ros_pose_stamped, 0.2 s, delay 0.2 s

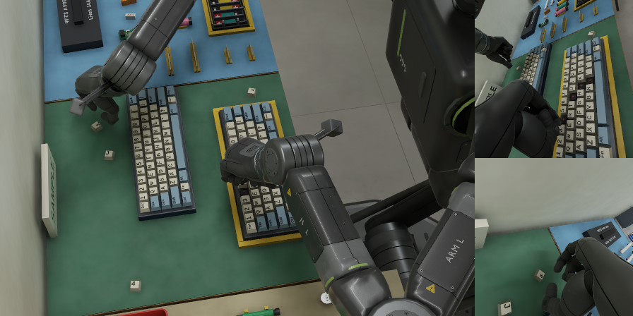R 625 -151 48, -1 1 -100, 61 -80 -1, 8, tips 18 30 106, 18 64 108, 6 43 74, -10 40 66, -22 39 59. L 366 68 74, 0 1 -100, -50 87 1, 0, tips 21 -44 80, 17 -48 124, 6 -44 74, -10 -40 66, -23 -39 60. Base. Camera 499 738 1115, -9 -57 -82, -99 17 -1
right_pose: {position: {x: 0.6247, y: -0.1514, z: 0.0484}, orientation: {x: -0.948, y: -0.319, z: 0.002, w: 0.004}}
right_gripper: {position: 0.0083}
right_thumb: {thumb_x: 0.0175, thumb_y: 0.0304, thumb_z: 0.1065}
right_index: {index_x: 0.0177, index_y: 0.0640, index_z: 0.1077}
right_middle: {middle_x: 0.0064, middle_y: 0.0435, middle_z: 0.0741}
right_ring: {ring_x: -0.0096, ring_y: 0.0401, ring_z: 0.0657}
right_little: {little_x: -0.0215, little_y: 0.0388, little_z: 0.0595}
left_pose: {position: {x: 0.3663, y: 0.0683, z: 0.0742}, orientation: {x: -0.258, y: 0.966, z: 0.003, w: 0.000}}
left_gripper: {position: 0.0000}
left_thumb: {thumb_x: 0.0213, thumb_y: -0.0445, thumb_z: 0.0803}
left_index: {index_x: 0.0172, index_y: -0.0476, index_z: 0.1245}
left_middle: {middle_x: 0.0057, middle_y: -0.0438, middle_z: 0.0739}
left_ring: {ring_x: -0.0098, ring_y: -0.0399, ring_z: 0.0658}
left_little: {little_x: -0.0225, little_y: -0.0389, little_z: 0.0596}
base: {forward: 0.0000, left: 0.0000, turn_left: 0.000}

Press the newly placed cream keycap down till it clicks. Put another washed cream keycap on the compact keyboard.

right_pose: {position: {x: 0.6399, y: -0.1627, z: 0.0364}, orientation: {x: -0.956, y: -0.293, z: -0.001, w: 0.001}}
right_gripper: {position: 0.0081}
right_thumb: {thumb_x: 0.0175, thumb_y: 0.0297, thumb_z: 0.1066}
right_index: {index_x: 0.0172, index_y: 0.0632, index_z: 0.1076}
right_middle: {middle_x: 0.0064, middle_y: 0.0435, middle_z: 0.0743}
right_ring: {ring_x: -0.0096, ring_y: 0.0402, ring_z: 0.0651}
right_little: {little_x: -0.0213, little_y: 0.0387, little_z: 0.0595}
left_pose: {position: {x: 0.3658, y: 0.0676, z: 0.0741}, orientation: {x: -0.258, y: 0.966, z: 0.001, w: 0.001}}
left_thumb: {thumb_x: 0.0210, thumb_y: -0.0443, thumb_z: 0.0808}
left_index: {index_x: 0.0169, index_y: -0.0476, index_z: 0.1245}
left_middle: {middle_x: 0.0057, middle_y: -0.0439, middle_z: 0.0739}
left_ring: {ring_x: -0.0094, ring_y: -0.0398, ring_z: 0.0660}
left_little: {little_x: -0.0225, little_y: -0.0389, little_z: 0.0595}
base: {forward: -0.0002, left: 0.0000, turn_left: 0.000}
